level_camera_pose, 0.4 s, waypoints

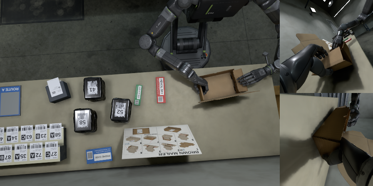R 397 1312 210, 13 66 -74, 99 0 17, 3, tips 17 39 123, 16 57 124, 3 57 123, -12 56 121, -27 56 109. L 647 1253 286, -65 71 -26, 66 70 26, 54, tips 14 -11 125, 21 -80 126, 4 -80 125, -12 -80 121, -28 -82 109. Base. Camera 1339, 0 99 15, 100 0 0
R599828303513566426599500517003t500500500i500500500m500500500r500500500l500500500 L662813322435571474566570526054t500500500i500500500m500500500r500500500l500500500 B500500500

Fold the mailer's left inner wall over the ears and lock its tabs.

R599830302512564424599500516000t505538477i503482492m501492496r500496498 L655812320441579482575562524026t502486498i500507499m500504499r500506500l500506500
